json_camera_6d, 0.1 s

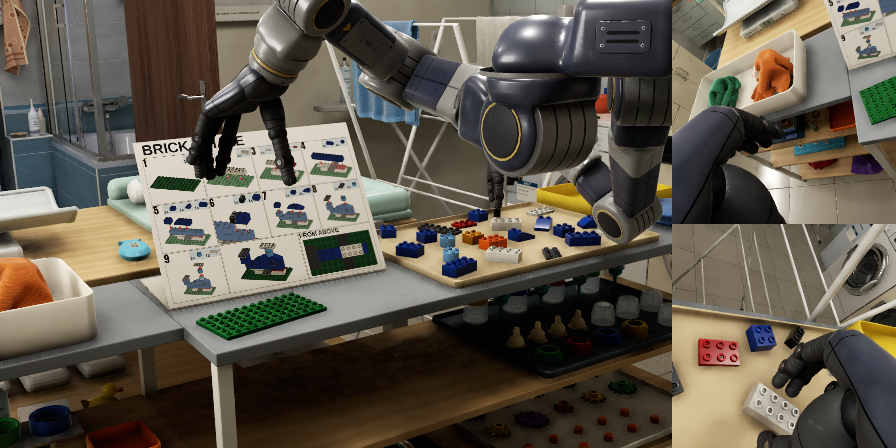R 345 -54 1802, 3 97 25, 8 -25 96, 38, tips 15 20 125, 24 73 125, 6 73 125, -10 40 66, -21 39 60. L -104 -64 1039, 3 97 25, 81 12 -57, 96, tips 15 12 123, 21 -106 124, 4 -106 125, -13 -107 122, -28 -104 102. Base. Camera 487, -3 -97 -25
{"right": {"position": [0.345, -0.054, 1.802], "rotation": [-0.996, 0.008, 0.087, 0.082, -0.250, 0.965], "gripper": 0.038, "thumb": [0.015, 0.020, 0.125], "index": [0.024, 0.073, 0.125], "middle": [0.006, 0.073, 0.125], "ring": [-0.010, 0.040, 0.066], "little": [-0.021, 0.039, 0.060]}, "left": {"position": [-0.104, -0.064, 1.039], "rotation": [0.582, -0.217, 0.784, 0.813, 0.120, -0.570], "gripper": 0.096, "thumb": [0.015, 0.012, 0.123], "index": [0.021, -0.106, 0.124], "middle": [0.004, -0.106, 0.125], "ring": [-0.013, -0.107, 0.122], "little": [-0.028, -0.104, 0.102]}, "base": [0.000, 0.000, 0.000]}

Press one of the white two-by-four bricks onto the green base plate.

{"right": {"position": [0.354, -0.053, 1.807], "rotation": [-0.996, 0.008, 0.088, 0.083, -0.249, 0.965], "gripper": 0.038, "thumb": [0.015, 0.020, 0.124], "index": [0.023, 0.073, 0.125], "middle": [0.006, 0.073, 0.125], "ring": [-0.010, 0.041, 0.066], "little": [-0.021, 0.039, 0.059]}, "left": {"position": [-0.104, -0.064, 1.039], "rotation": [0.581, -0.217, 0.784, 0.813, 0.119, -0.570], "gripper": 0.096, "thumb": [0.015, 0.012, 0.123], "index": [0.021, -0.106, 0.124], "middle": [0.004, -0.106, 0.125], "ring": [-0.013, -0.107, 0.122], "little": [-0.028, -0.104, 0.102]}, "base": [0.000, 0.000, 0.000]}
